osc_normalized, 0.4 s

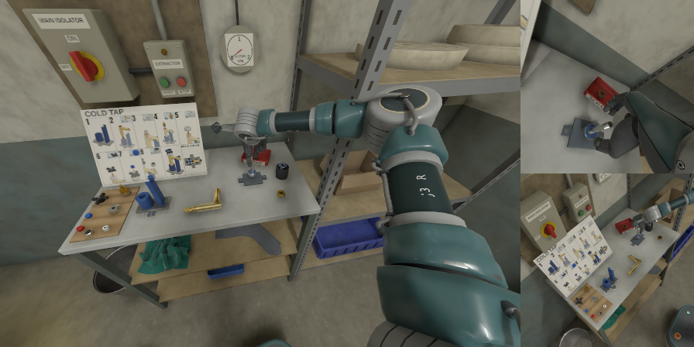R 662 -165 111, 0 0 -100, 90 -43 0, 54, tips 17 15 124, 24 83 125, 6 85 125, -10 40 66, -21 39 59. Camera 135 -29 523, 71 -23 -67, -31 -95 0

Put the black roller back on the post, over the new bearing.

[-0.026, -0.123, 0.278, 0.138, -0.127, -0.222, -0.47, -0.004, -0.032, 0.000, -0.001, 0.011, 0.002, 0.000, 0.008, 0.002, 0.000, 0.000, 0.000, 0.000, 0.000, 0.000]
